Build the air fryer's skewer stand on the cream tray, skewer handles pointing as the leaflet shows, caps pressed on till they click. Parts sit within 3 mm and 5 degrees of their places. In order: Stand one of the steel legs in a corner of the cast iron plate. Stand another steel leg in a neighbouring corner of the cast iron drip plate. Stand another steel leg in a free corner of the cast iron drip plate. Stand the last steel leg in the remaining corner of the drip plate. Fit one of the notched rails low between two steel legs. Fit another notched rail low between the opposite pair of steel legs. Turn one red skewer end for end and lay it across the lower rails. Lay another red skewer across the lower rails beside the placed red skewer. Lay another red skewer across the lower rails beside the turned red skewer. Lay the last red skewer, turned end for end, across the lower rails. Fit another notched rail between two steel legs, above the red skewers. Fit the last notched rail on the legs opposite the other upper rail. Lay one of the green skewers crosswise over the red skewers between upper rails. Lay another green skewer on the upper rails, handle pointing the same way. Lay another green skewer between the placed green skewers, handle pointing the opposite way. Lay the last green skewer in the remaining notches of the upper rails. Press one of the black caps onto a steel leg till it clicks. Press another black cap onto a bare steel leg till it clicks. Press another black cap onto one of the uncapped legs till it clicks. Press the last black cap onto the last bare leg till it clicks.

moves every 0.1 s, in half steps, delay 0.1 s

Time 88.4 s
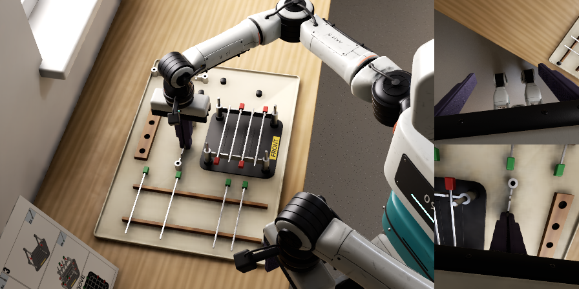C553 R470815483500600500403500523003e535747520 L522753355500600500456500590128e584698313

R500476500
R500450500
R500420500
R504400500
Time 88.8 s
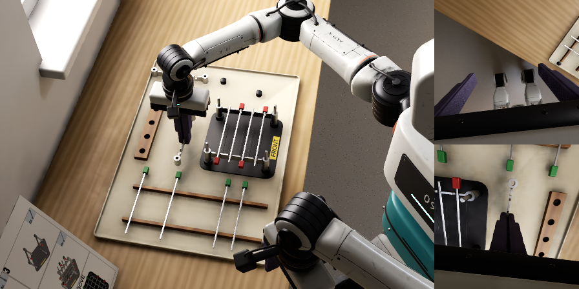C553 R470804483500600500403500523003e535746520 L522753355500600500456500590128e584698313

R522408505
R539432509500498500500
R559464513500496500500
R571488515
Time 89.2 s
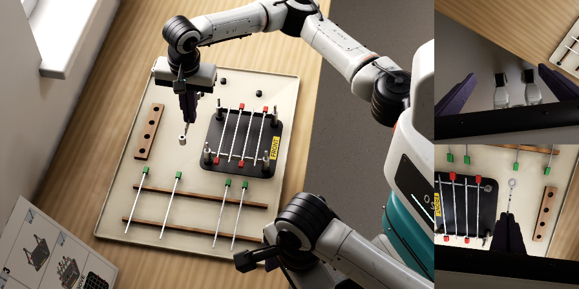C553 R480789485499600500402499521003e539744523 L522754355500600500456500590128e584699313

R559498511500498498500
R537502507
R518512502500498498500
R506518501
